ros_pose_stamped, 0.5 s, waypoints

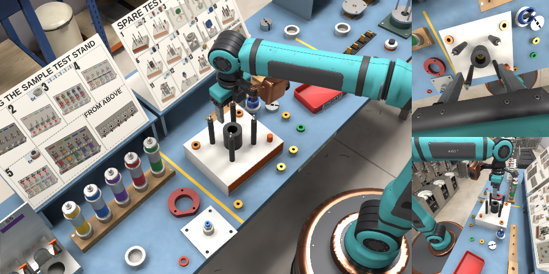R 552 66 221, 0 0 -100, -33 -95 0, 72. Camera 134 782 1216, 35 -49 -80, -86 -50 -7
pose: {position: {x: 0.5518, y: 0.0656, z: 0.2211}, orientation: {x: 0.986, y: -0.165, z: -0.001, w: 0.000}}
gripper: {position: 0.0716}

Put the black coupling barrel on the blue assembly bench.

pose: {position: {x: 0.5518, y: 0.0652, z: 0.1252}, orientation: {x: 0.986, y: -0.166, z: -0.001, w: 0.000}}
